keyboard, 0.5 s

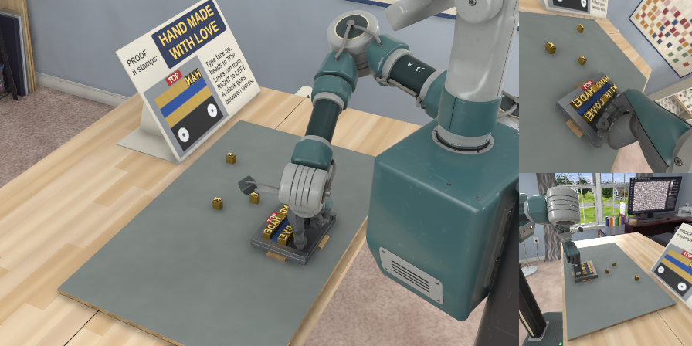R 76 836 959, -1 100 -3, 22 3 98, 9, tips 12 30 124, 16 64 125, 6 44 72, -10 40 64, -21 39 57. Camera 885, 0 58 82, 100 0 0

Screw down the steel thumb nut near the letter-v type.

> d1 r1 e29 x2 thumb -5 -10 2 index -1 9 2
